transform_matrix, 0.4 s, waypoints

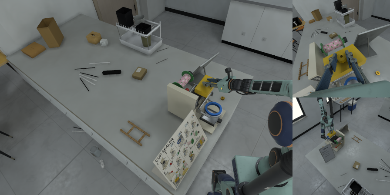R 519 296 363, 61 57 -55, 69 -73 0, 32. Base. Camera -302 489 1243, 60 17 -78, 13 -98 -11
matrix: 0.399 0.688 0.606 0.519 0.384 -0.726 0.571 0.296 0.833 0.005 -0.553 0.363; gripper: 0.032
base: 0.000 0.000 0.000

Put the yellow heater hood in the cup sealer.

matrix: 0.405 0.689 0.601 0.531 0.385 -0.724 0.572 0.342 0.830 0.000 -0.558 0.329; gripper: 0.018
